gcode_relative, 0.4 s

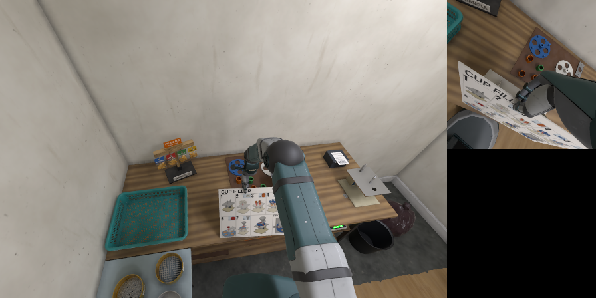R 578 174 253, -60 -6 -80, 80 8 -60, 0, tips 15 40 124, 22 51 125, 4 54 125. Base. Camera 19 187 1128, 68 12 -72, 18 -98 0

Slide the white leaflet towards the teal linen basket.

G91 G1 X-4.3 Y20.0 Z-0.1 A0.0 B-0.1 C-7.9 S0.0
